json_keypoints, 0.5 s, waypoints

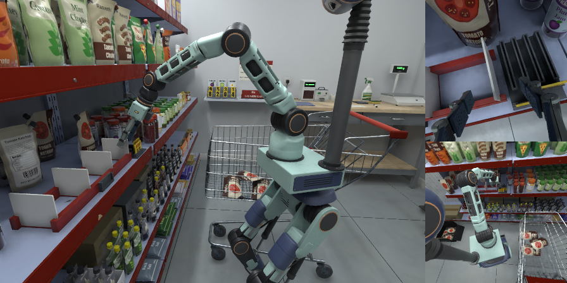R 655 -227 997, 47 -17 -87, -32 -95 1, 82. Base. Camera 546 798 1317, -24 -92 -32, -97 25 2
{"arm": {"points": [599.0, -206.6, 1101.1, 671.4, -178.6, 996.4, 639.1, -274.9, 997.6]}, "base": [0.0, 0.0, 0.000]}

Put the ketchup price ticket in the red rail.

{"arm": {"points": [546.6, -242.3, 1105.4, 617.7, -211.8, 1000.6, 587.5, -308.7, 1001.1]}}
